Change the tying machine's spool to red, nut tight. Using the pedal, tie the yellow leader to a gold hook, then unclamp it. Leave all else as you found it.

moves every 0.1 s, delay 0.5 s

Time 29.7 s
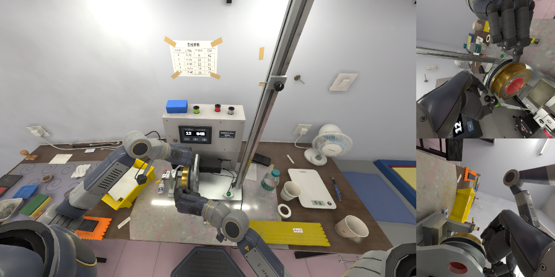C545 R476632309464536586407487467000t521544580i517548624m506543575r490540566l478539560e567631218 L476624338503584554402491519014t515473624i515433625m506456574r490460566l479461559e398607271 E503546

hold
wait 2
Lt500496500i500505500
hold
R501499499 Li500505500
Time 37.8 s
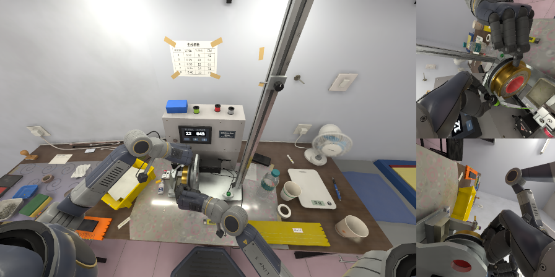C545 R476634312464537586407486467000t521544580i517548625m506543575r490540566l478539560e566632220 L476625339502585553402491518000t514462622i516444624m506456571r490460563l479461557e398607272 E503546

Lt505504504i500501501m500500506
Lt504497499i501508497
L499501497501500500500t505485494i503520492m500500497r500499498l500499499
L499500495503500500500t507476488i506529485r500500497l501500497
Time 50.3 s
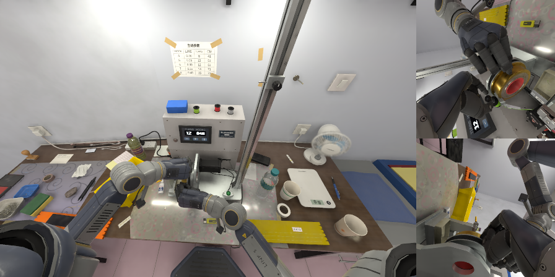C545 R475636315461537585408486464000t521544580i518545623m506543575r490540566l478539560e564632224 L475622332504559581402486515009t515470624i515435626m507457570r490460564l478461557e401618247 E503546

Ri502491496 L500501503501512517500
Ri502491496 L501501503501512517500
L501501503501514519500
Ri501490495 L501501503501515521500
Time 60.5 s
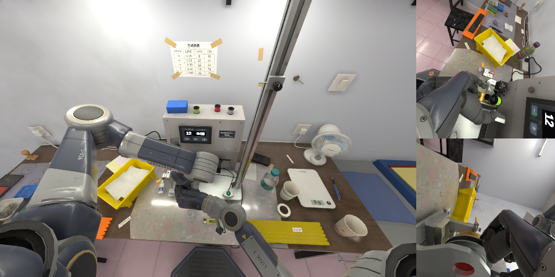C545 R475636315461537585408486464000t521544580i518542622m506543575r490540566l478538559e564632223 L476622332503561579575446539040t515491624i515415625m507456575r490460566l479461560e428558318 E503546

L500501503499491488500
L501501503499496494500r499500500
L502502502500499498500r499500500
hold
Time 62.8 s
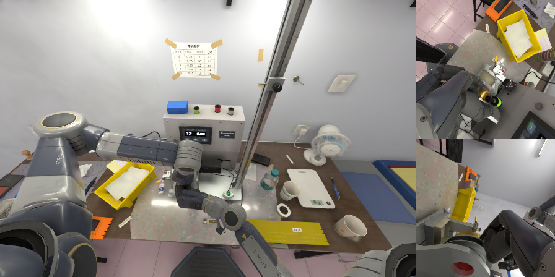C545 R475637315461537585408486464000t521544580i518542622m506543575r490540566l477538559e565632224 L475622331504560580540426554023t515477624i516423625m507456575r490460566l479461560e415559312 E503546

Lt500497500
Lt500497500
Lt500497500
Lt500497500
hold
Lt500498500
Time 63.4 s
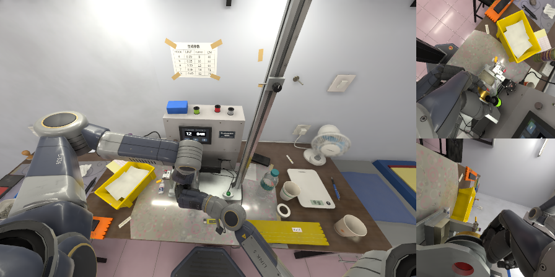C545 R475637315461537585408486464000t521544580i518542622m506543575r490540566l477538559e565632224 L475622332503561579541427554018t515472624i515422625m507456575r490460566l479461560e415559312 E503546

Lt500497500
Lt500501500i500501500
Lt500496499i500506500m500500498r500500499l500500499
Lt501493497i501510499m500500497r500500497l500500497
Lt501495498i501507499m500500497
Lt500494498i500507499m500500497r500500497l500500497
Lt500493499i500503500m500500497r500500497l501500498
Lt500492499i500504500m500500497r500500497l501499498
Lt501491498i501505499m500500497r500500497l501499498
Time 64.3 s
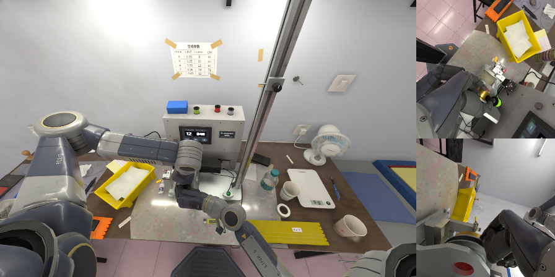C545 R475637315461537585408486464000t521544580i518542622m506543575r490540566l477538559e565632224 L475622331503561579541427554013t515468624i515422625m507456573r490460566l479461559e415559312 E503546

Lt501489497i501506499m500500497r500499497l500499498
L500501502t501489497i500505499m500500497l500500498
Lm500500497r500499498l500500498
Lm500500497r500499498l500499498
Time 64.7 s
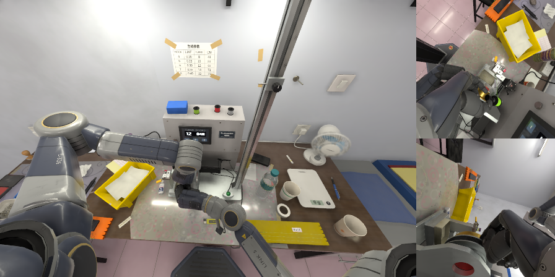C545 R475637315461537585408486464000t521544580i518543622m506543575r490540566l477538559e565632223 L475622332503561579541426554006t515465624i516431624m507456569r490460562l479461556e415559312 E503546

L500501503m500499498
Lr500499499
Lt501489497i501505499r500499499
hold
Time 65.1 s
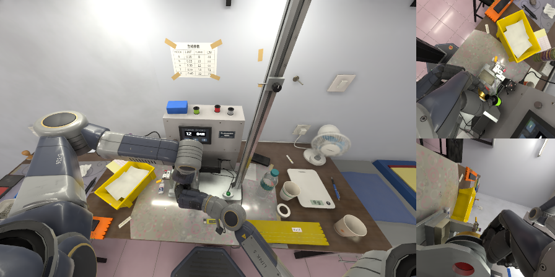C545 R475637315461537585408486464000t521544580i518543622m506543575r490540566l477538559e564632224 L475622332503560580541426554002t516463624i516435624m507456566r490460558l479460553e415559312 E503546

Lr499499499
L501501502
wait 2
L500502503500500499500
L500501503500497495500
L500501503499493491500
L500501503499491488500
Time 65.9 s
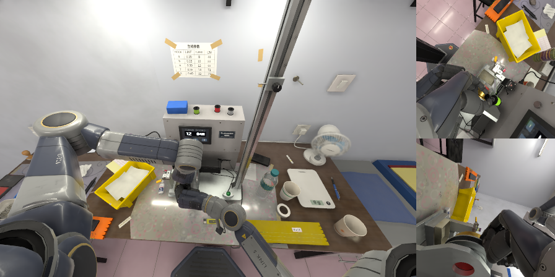C545 R475637315461537585408486464000t521544580i518542622m506543575r490540566l477538559e565632224 L475622332503561580541426554002t515462624i516435624m507455563r490458556l478458551e415559312 E503546

L500501502499491488500
L500501502499491488500
L500502502499491488500
L500501503499491488500
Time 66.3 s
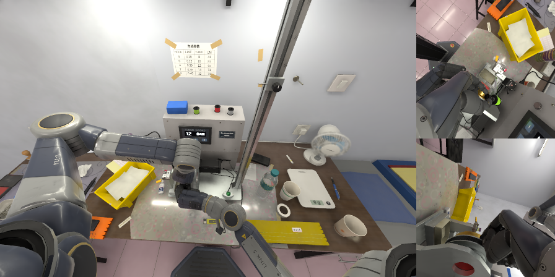C545 R475637315461537585408486464000t521544580i518543622m506543575r490540566l477538559e565632224 L475621332504560580535424555002t515462624i516434624m507455563r490458556l478458551e413559312 E503546

L500501503499491488500
L501501503499491487500
L501501503499492488500
L500501503499492488500
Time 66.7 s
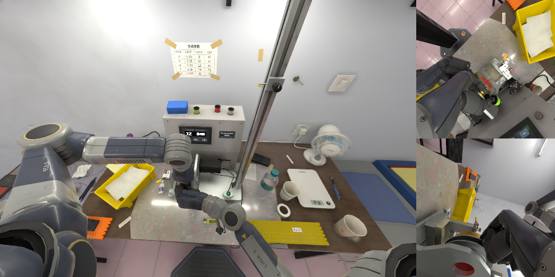C545 R475637315461537585408486464000t521544580i518542622m506543575r490540566l477538559e565632223 L475621332504560580512421560002t514462624i516434624m507455563r490458556l478458551e407564307 E503546

L500502502499491488500
L501502502499491488500
L501502502499491488500
L500502502499491488500
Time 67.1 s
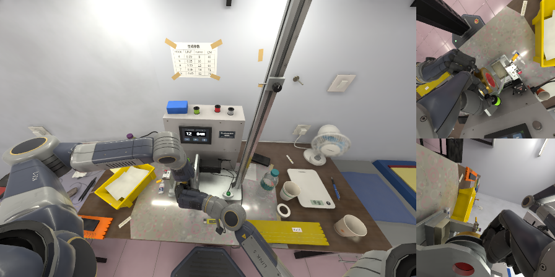C545 R475637315461537585408486464000t521544580i518542622m506543575r490540566l477538559e565632224 L475621332504561579486422561001t515461624i516434624m507455563r490458556l478458551e398571300 E503546

L500501502499491488500
L501501503499491488500
L501501503500492489500
L501501502500495493500
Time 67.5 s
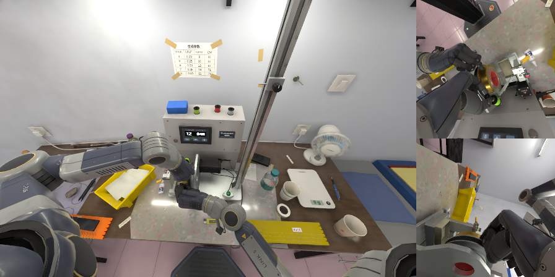C545 R475637315461537585408486464000t521544580i518542622m506543575r490540566l477538559e565632224 L475622332505560580466426558001t515461624i516434624m507455563r490458556l478458551e394576294 E503546

hold
L501501503t502491497i500508498
hold
L501501503500499499500
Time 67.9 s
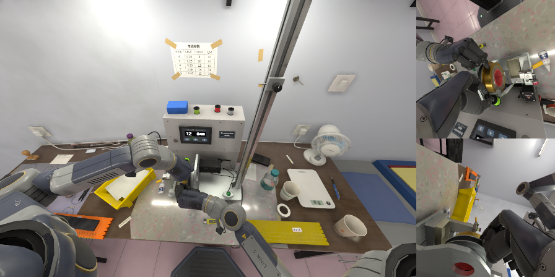C545 R475637315461537585408486464000t521544580i518542622m506543575r490540566l477538559e565632224 L474622332505560580445435553001t515461624i516434624m507455563r490458556l478458551e390583285 E503546

L501501502499494492500
L501502502499489485500
L500502502499486481500
L500502502498485480500
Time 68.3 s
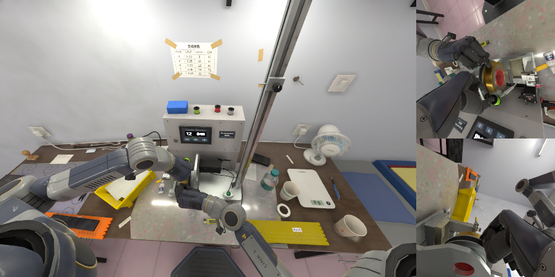C545 R475637315461537585408486464000t521544580i518542622m506543575r490540566l477538559e565632224 L474622332505560580441437551001t515461624i516434624m507455563r490458556l478458551e389586282 E503546

L500502502498486481500
L501501502499488484500
L501501502499489486500
L501502502499490486500
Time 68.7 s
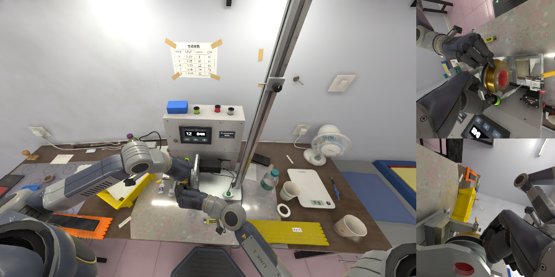C545 R475637315461537585408486464000t521544580i518542622m506543575r490540566l477538559e565632224 L474622332505559580427448543001t516461624i515434624m507455563r490458556l478458551e388591275 E503546

L501502502499490487500
L501501502499490487500
L501501503499491487500
L501501503499491488500t500491497
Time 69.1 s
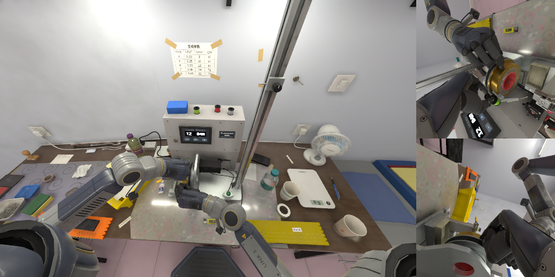C545 R475637315461537585408486464000t521544580i518542622m506543575r490540566l477538559e565632224 L474622331505559580408471527001t516461624i515433624m507455563r490458556l478458551e390603259 E503546

L501501503500494493500
hold
L501501503
hold
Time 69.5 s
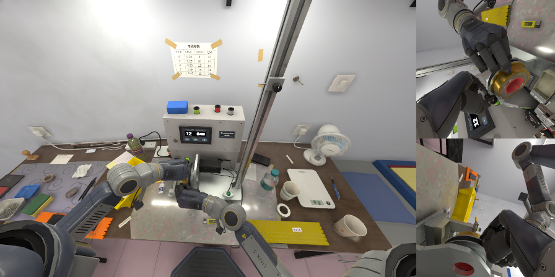C545 R475637315461537585408486464000t521544580i518542622m506543575r490540566l477538559e565632224 L474622331505559580401491512001t516461624i515433624m507455563r490458556l478458551e394611246 E503546

Lt498491497
hold
hold
L501500502
hold
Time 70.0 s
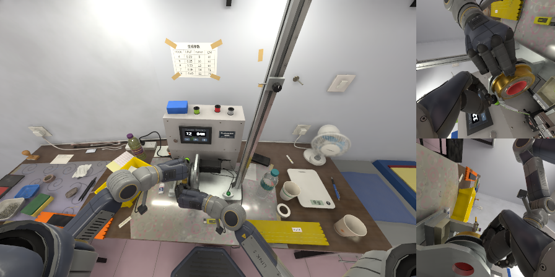C545 R475637315461537585408486464000t521544580i518542622m506543575r490540566l477538559e565632224 L474623331505558581400500506001t516461624i515433624m507455563r490458556l478458551e398614240 E503546

L501500502
L501499501
Li502509498
L501501503
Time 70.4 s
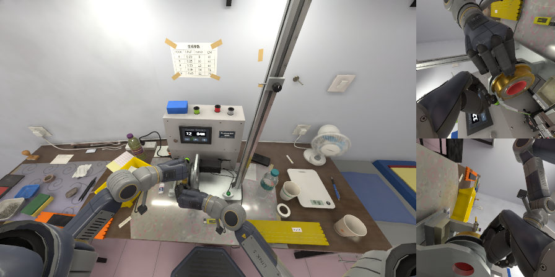C545 R475637315461537585408486464000t521544580i518542622m506543575r490540566l477538559e565632224 L474623331505559581400500506001t515461624i515433624m507455563r490458556l478458551e398614240 E503546

hold
hold
hold
hold
hold
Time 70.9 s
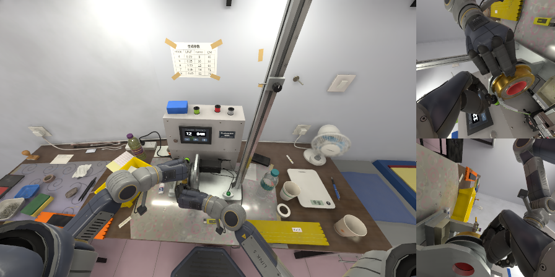C545 R475637315461537585408486464000t521544580i518542622m506543575r490540566l477538559e565632224 L474622331505559581400500506001t515461624i516433625m507455563r490458556l478458551e398614239 E503546

hold
hold
hold
Lt501490497i500508498
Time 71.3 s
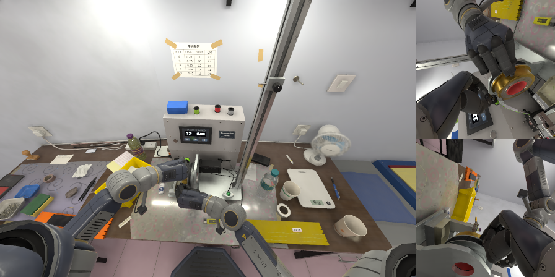C545 R475637315461537585408486464000t521544580i518542622m506543575r490540566l477538559e565632224 L474623331505558581400500506001t515460624i516433625m507455563r490458556l478458551e398614239 E503546

L501501504
hold
hold
hold
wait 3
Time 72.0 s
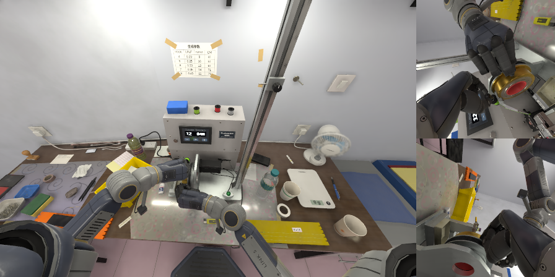C545 R475637315462537585408486464000t521544580i518542622m506543575r490540566l477538559e565632224 L474623331505559581400500506001t515460624i516433625m507455563r490458556l478458551e398614240 E503546

Lt501493498i501506499
Lt500498500i500502500
Lt500501500i500499500
Lt500502500i500498500
Lt500503500i500497500
Lt500505500i500496500m500500501r500500501
Lt500520500i500487500m500501505r500502503l500502504
Lt500526500i500481500m500500506r500502506l500501503
Lt500522500i500486500m500500506r500501504l501501506
Li500496500m500500506l501501504
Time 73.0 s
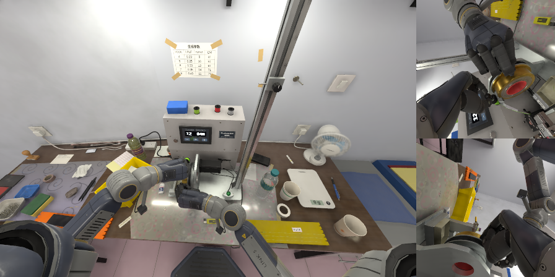C545 R475637315462537585408486464000t521544580i518542622m506543575r490540566l477538559e565632224 L474623331505558581400500506003t515462624i515431625m507455563r490458556l478458551e398614240 E503546

Li500503500r500500502l501501504
Lm500501503l500500502
Lr500500502l500500502
Lr500500502
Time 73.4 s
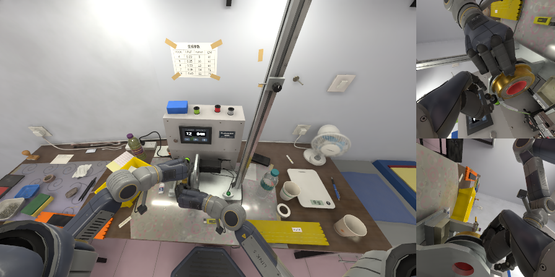C545 R475637315461537585408486464000t521544580i518542622m506543575r490540566l477538559e565632224 L474623331505558581400500506027t515479625i515418625m507456567r490459559l478460554e398614240 E503546

Lr500500502
Lr500500502
hold
hold
